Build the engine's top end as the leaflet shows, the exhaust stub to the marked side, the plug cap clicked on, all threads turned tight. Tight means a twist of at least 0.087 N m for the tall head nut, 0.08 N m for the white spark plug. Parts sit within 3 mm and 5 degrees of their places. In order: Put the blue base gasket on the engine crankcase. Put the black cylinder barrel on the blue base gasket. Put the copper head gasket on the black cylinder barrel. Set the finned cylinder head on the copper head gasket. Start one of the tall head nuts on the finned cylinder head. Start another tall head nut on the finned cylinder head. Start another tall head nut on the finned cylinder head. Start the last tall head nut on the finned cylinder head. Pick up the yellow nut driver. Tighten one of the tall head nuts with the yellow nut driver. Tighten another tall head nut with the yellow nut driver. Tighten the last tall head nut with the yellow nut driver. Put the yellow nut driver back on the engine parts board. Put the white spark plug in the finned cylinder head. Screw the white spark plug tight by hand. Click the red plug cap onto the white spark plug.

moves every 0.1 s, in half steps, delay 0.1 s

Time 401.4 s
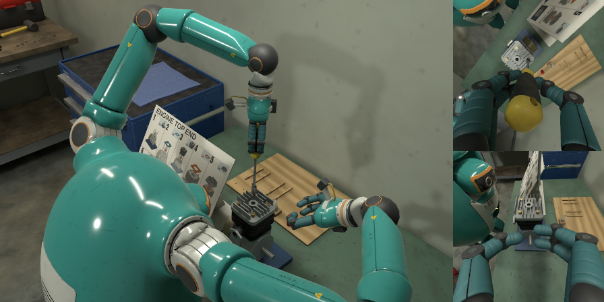C537 R544685427442556559571500570015t500483629i512516630m488516631e550644323 L519663461498600497513503599018t500517645i512482646m488484646e454595498

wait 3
L500500500
L500502500
L502506501
L502508501
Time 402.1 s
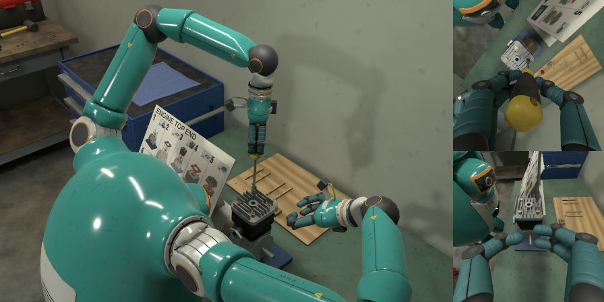C537 R544685427442556559571500570015t500483629i512516630m488516631e550644323 L519663461497600497513503599018t500517645i512482646m488484646e455595498

L502508501
L500508500
L500508500
hold
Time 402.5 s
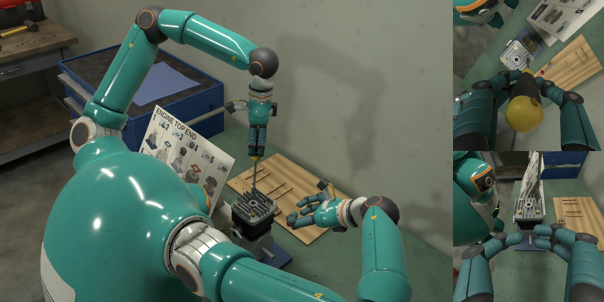C537 R544685427442556559571500570015t500483629i512516630m488516631e550644323 L520665461497600497513503599018t500517645i512482646m488484646e455595498

L499504502
hold
L500500500
hold
hold
L500500500
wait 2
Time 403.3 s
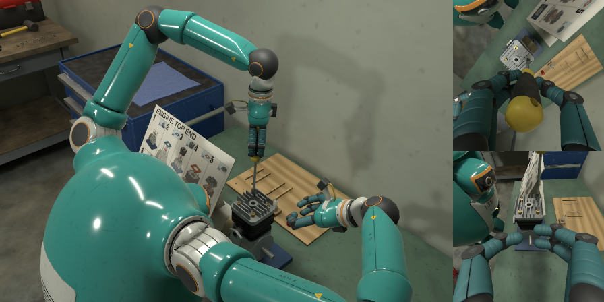C537 R544685427442556559571500570015t500483629i512516630m488516631e550644323 L520666461497600497513503599017t500517645i512482646m488484646e455595498

L502500501500546500500
L504500499502592501500t500484493i500514495m500512495
L504500499502608501500
L502500499502610501500
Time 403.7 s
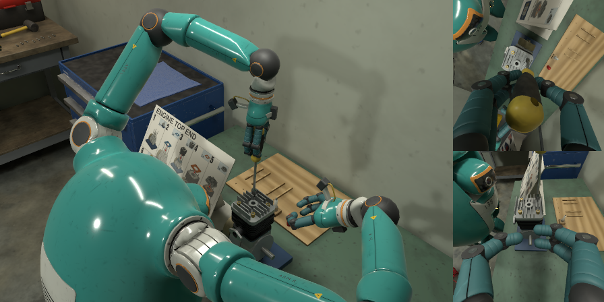C537 R544685427442556559571500570015t500483629i512516630m488516631e550644323 L520665461497600499553503585017t500517645i512482646m488484646e457598501

L502502499502610501500
L503502497502610501500e519524514
L501502496501610502500
L501502496501610502500
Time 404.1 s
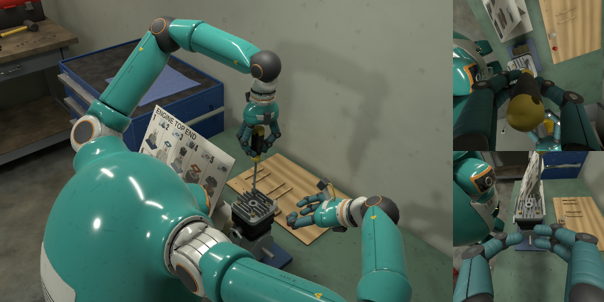C537 R544685427442556559571500570015t500483629i512516630m488516631e550644323 L520665461497600502598503520017t500517645i512482646m488484646e462604505

L501502496501610502500
L499502496502610501500
L497502495500610500500t500483492i500515494m500513495e511522514
L497502497501612502500
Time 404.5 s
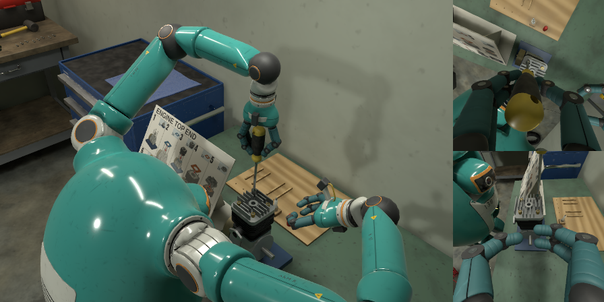C537 R544686427442556559571500570015t500483629i512516630m488516631e550644323 L521665460498600503587503451017t500517645i512482646m488484646e466610508

L496502499501612502500
L496502499502610501500t500482492i500516494m500514495
L496502499502610501500t500481491i500517493m500515494
L496502499501610502500e508526515
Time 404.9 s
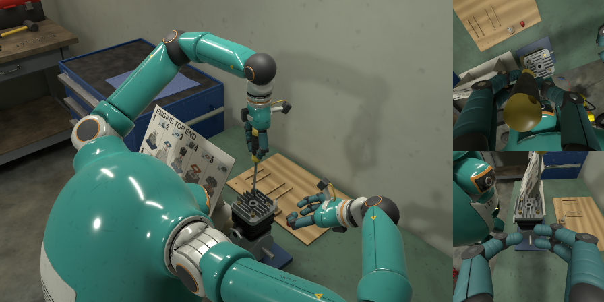C537 R544685427442556559571500570015t500483629i512516630m488516631e550644323 L520665459502600503513503401017t500517645i512482646m488484646e468616512

L496502501501610502500
L498502501502610501500t500480492i500518493
L497502503501610502500
L497502503501610502500e499512510
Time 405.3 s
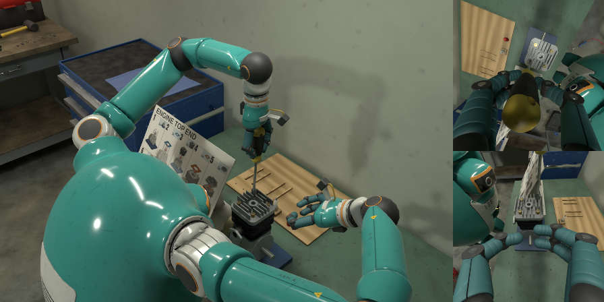C537 R544685427442556559571500570015t500483629i512516630m488516631e550644323 L519665459504600501437503423017t500517645i512482646m488484646e470622515

L499502504501612502500e495506509
L499502504502612501500e496504507
L499502504499610502500e498506508
Re501504498 L501502504499602502500t500482492i500517493
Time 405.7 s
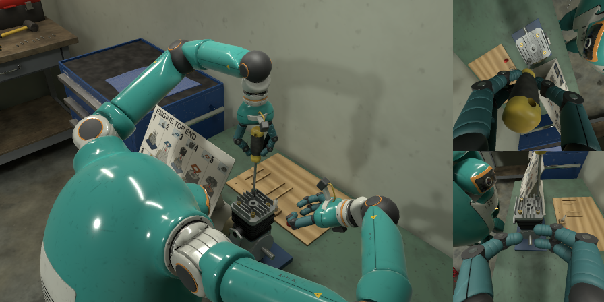C537 R544685427442556559571500570015t500483629i512516630m488516631e550644323 L518665460503600498400503494017t500517645i512482646m488484646e470625517

L501502504500566500500
hold
L500502500502504501500
hold
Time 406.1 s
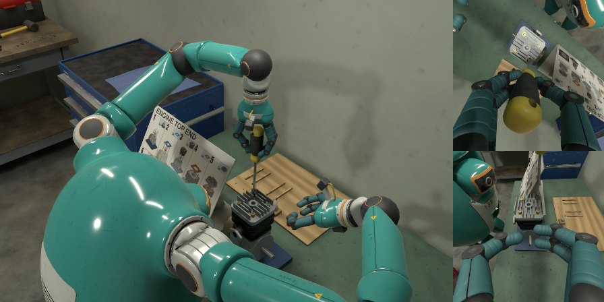C537 R544685427442556559571500570015t500483629i512516630m488516631e550644323 L518665461502600497405503532017t500517645i512482646m488484646e470627518

hold
L500500500500500500500
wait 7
Lt500483493i500516494m500514495
L500502500t500491497i500508498m500507498
L500502500500490500500t500501500i500500501m500499500
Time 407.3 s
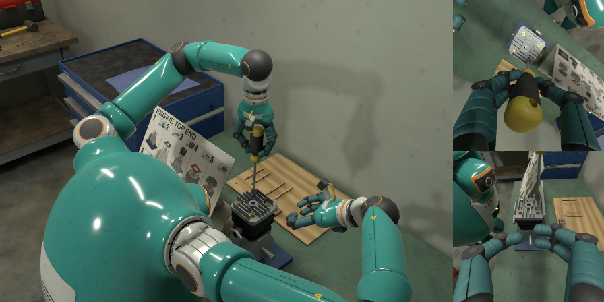C537 R544685427442556559571500570015t500483629i512516630m488516631e550644323 L518665460502600497406503533017t500517645i512482646m488484646e471627517

L501502498500452500500t500502500i500499500m500499500
L503504497500410500500t500502500i500497500m500497500
L503502497500390500500t500503500i500496500m500497500
L503500497500388500500t500503500i500496500m500496500e485464487
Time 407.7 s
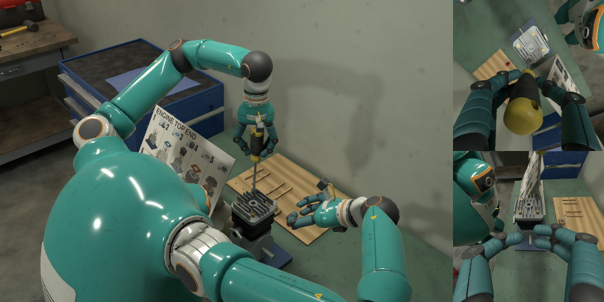C537 R544686427442556559571500570015t500483629i512516630m488516631e550644323 L519666460502600499401502489023t500520645i512479646m488481646e470625517

L503498497498388499500t500503500i500498500
L502498499498386499500t500503500m500497500
L502500501498386499500
L502500501498388499500t500502500e486466483
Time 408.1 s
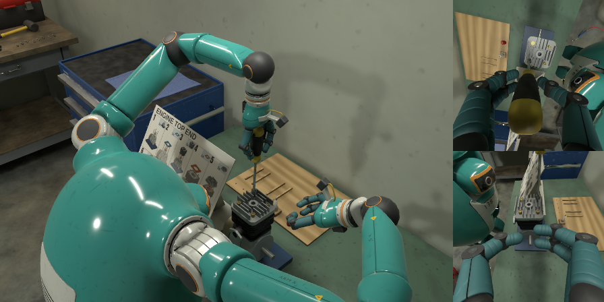C537 R544686427442556559571500570015t500483629i512516630m488516631e550645323 L519666460501600500441501419029t500524645i512477646m488478646e467618514

L502500501498388499500i500499500
L502498501498388499500
L501498502498388499500e486468485
L501498502496386499500
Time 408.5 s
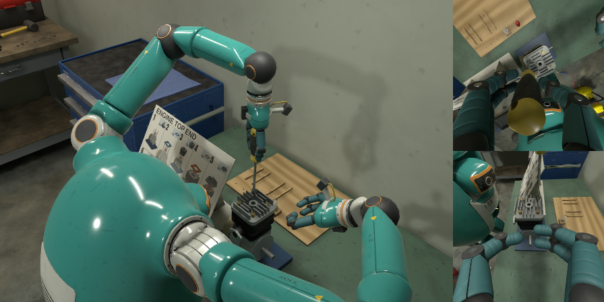C537 R544685427442556559571500570015t500483629i512516630m488516631e550645323 L520666460500600501520501402032t500525645i512476646m488477646e464611511

L499500502496386499500
L500500500498388499500m500499500e482468478
L500500500500388500500
L501498498499388498500
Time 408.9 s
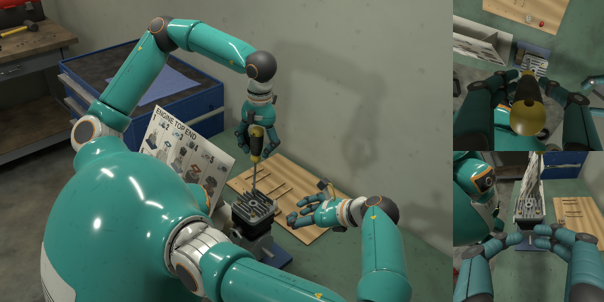C537 R544685427442556559571500570015t500483629i512516630m488516631e550645323 L520666460500600500586500450032t500525645i512476646m488476646e461605507

L500500500499388498500e481468472
L499500502498388499500
L500498500498388499500
L500498500498388499500
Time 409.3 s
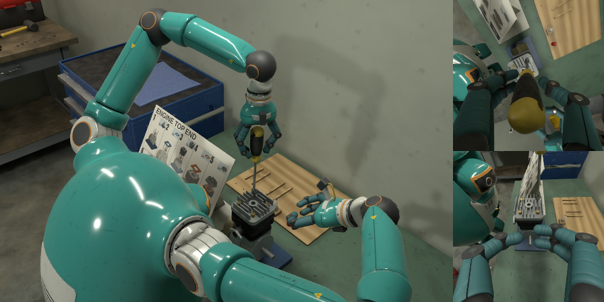C537 R544685427442556559571500570015t500483629i512516630m488516631e550644323 L520666460500600500595500530032t500525645i512476646m488476646e457598501

L500498500498388499500e490482478
L499500502498386499500t500496500i500503500m500503500e496494493
L499500502498386499500t500495500i500504500m500504500e499498498
L498500501498388499500i500504500e501502502
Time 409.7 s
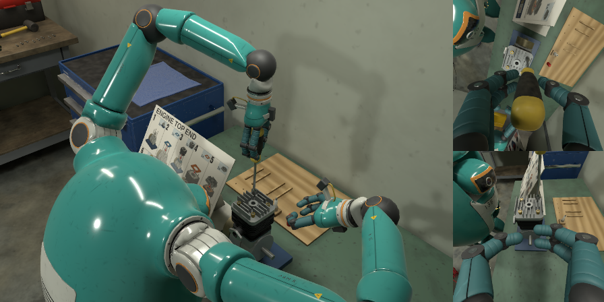C537 R544685427442556559571500570015t500483629i512516630m488516631e550644323 L520666460500600500542500591029t500523645i512477646m488477646e454594497

L498500499500388500500t500495500i500504500m500504500e497496495
L498502499500394500500t500496500i500504500m500504500
L501500498498434499500t500501500i500499500
L500500500500484500500t500496499i500502500m500502500
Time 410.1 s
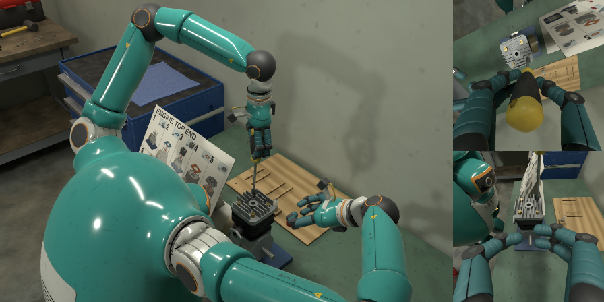C537 R544685427442556559571500570015t500483629i512516630m488516631e550644323 L519666460500600500466500594021t500519646i512481647m488481646e454593495

L502500501500544500500t500487495i500509497m500508497
L502500501502588501500t500482493i500513496m500511496
L501500502502608501500t500483493m500512496
L502500501502612501500t500482492i500515495m500513495
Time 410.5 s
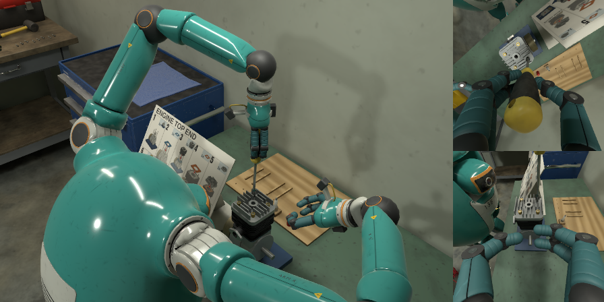C537 R544685427442556559571500570015t500483629i512516630m488516631e550644323 L520666460500600500505500600018t500517645i512481646m488482646e455595498

L500500500502612501500t500481491i500516494m500515494
L500500500502612501500
L500500500501612502500m500514495e516528523
L502500501501612502500
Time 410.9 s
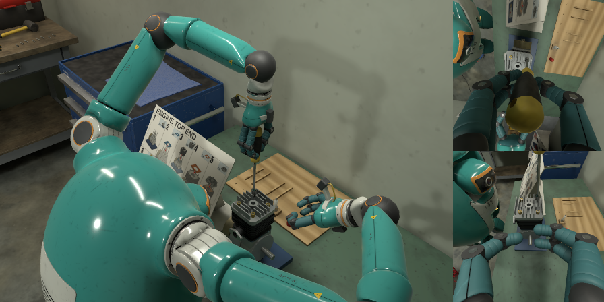C537 R544685427442556559571500570015t500483629i512516630m488516631e550644323 L520666460500600500577500564017t500517645i512482646m488483646e459602505

L501500498502614501500
L501500498502614501500
L500500500502612501500e514524515
L500500500502612501500e510518509
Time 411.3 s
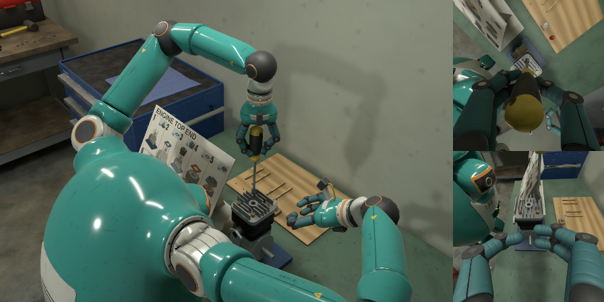C537 R544685427442556559571500570015t500483629i512516630m488516631e550644323 L520666460500600500599500485017t500516645i512482646m488483646e463609509

L498500499502612501500
L499500498501612502500
L500502500501612502500
L500502500501614502500e514528510
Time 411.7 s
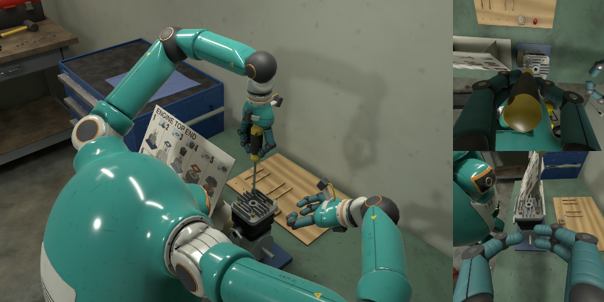C537 R544685427442556559571500570015t500483629i512516630m488516631e550644323 L520666460500600500556500417017t500516645i512482646m488483646e466614512

L498500499501614502500
L498500499500612500500
L500502500500612500500
L500502500501612502500e513526506
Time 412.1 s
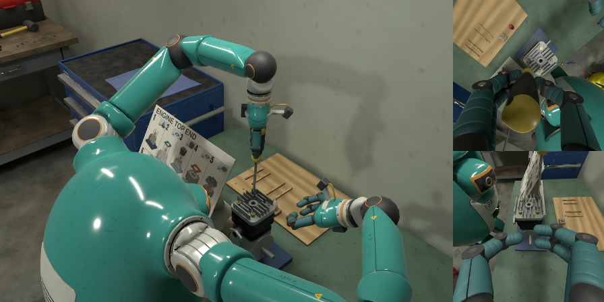C537 R544685427442556559571500570015t500483629i512516630m488516631e550644323 L519665460500600500476500403017t500516645i512482646m488482646e469620514

L500500500501612502500e504506499
L499500502502612501500e502502501
L499500502502614501500e501504502
L499500502501614502500e498496499
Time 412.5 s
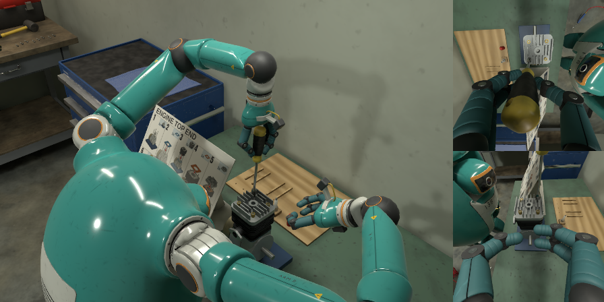C537 R544686427442556559571500570015t500483629i512516630m488516631e550644323 L519666460500600500412500452017t500516644i512482646m488482646e471623515

L500500500499612502500e500500500
L500500500500612500500
L500502500502614501500
L501502502501606502500
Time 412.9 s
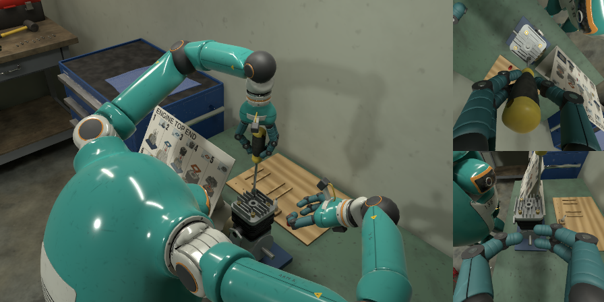C537 R544685427442556559571500570015t500483629i512516630m488516631e550644323 L519666460500600500406500533017t500516644i512482646m488482646e471625515

L502502501501566502500e506512500
L500500500500524500500
Li500517493m500515494
hold
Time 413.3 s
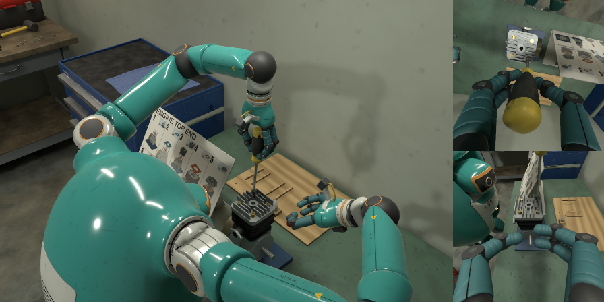C537 R544685427442556559571500570015t500483629i512516630m488516631e550644323 L519665460500600500426500567017t500516644i512482646m488482646e473628515

Lt500486494i500513495m500512496
Lt500495498i500504499m500504499
L500500500500492500500t500501500i500499500m500499500
L500500500500452500500t500502500i500498500m500498500
L500500500500412500500t500502500i500497500m500497500
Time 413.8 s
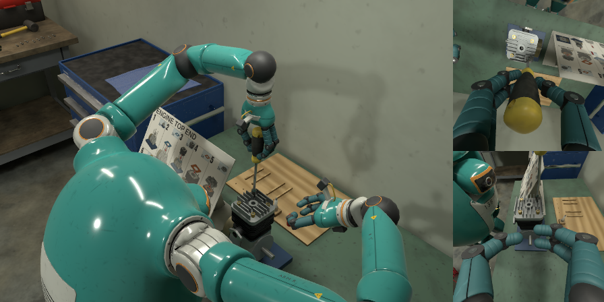C537 R544685427442556559571500570015t500483629i512516630m488516631e550644323 L519665460500600500422500562020t500518645i512480646m488481646e473628516

L501500498501392498500t500503500i500496500m500496500
L501500498499388498500t500503500e483468495
L499500498499388498500t500502500m500499500
L500498500499388498500t500502500
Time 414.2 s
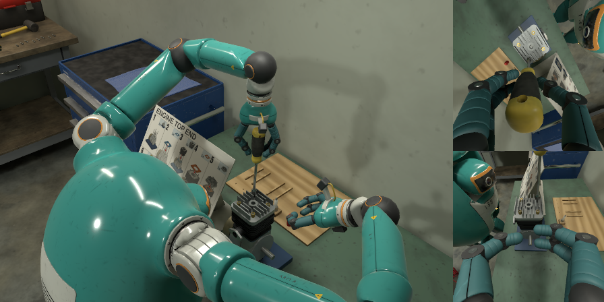C537 R544685427442556559571500570015t500483629i512516630m488516631e550645323 L519666460500600500400500499027t500521645i512477646m488478646e471623515

L500500500498388499500t500502500m500499500
L500498500498386499500t500502500e484468491
L500500500499386498500t500502500
L501498498499388498500
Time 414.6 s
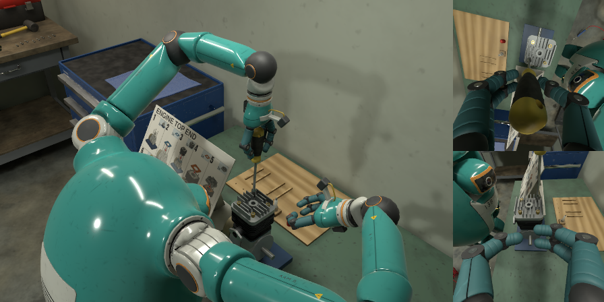C537 R544686427442556559571500570015t500483629i512516630m488516631e550645323 L519666460500600500442500419030t500524645i512476646m488477646e467617513

L501500498498388499500e484466485
L502500501498388499500
L502498501499388498500
L502498501499388498500e483468480
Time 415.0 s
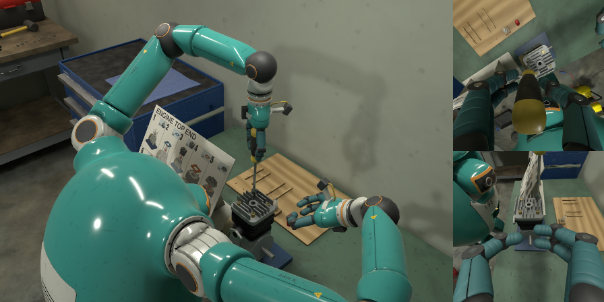C537 R544685427442556559571500570015t500483629i512516630m488516631e550644323 L520666460500600500521500402031t500525645i512476646m488476646e464610510

L500498500498388499500
L500498500498388499500
L500500500500388500500e483468474
L500500500500388500500
